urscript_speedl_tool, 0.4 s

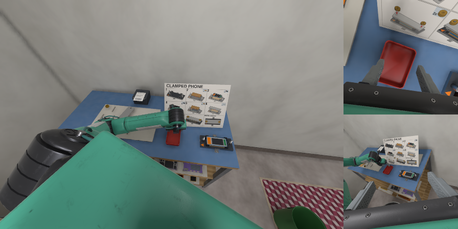R 513 187 3, -46 45 77, 89 18 42, 110. L 21 612 388, 0 96 29, 100 -1 4, 68. Base. Head 30 50. Camera 1559, 0 77 64, 100 0 0

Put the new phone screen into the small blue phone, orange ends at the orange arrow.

speedl(in_tool([0.000, -0.001, 0.000, 0.00, 0.00, 0.00]), a=5) # right
rq_move(0) # right
speedl(in_tool([0.091, -0.147, 0.027, 0.26, -0.21, -1.13]), a=5) # left
rq_move(97) # left
set_base([0.000, 0.000, 0.000])
set_head([0.00, 0.00])
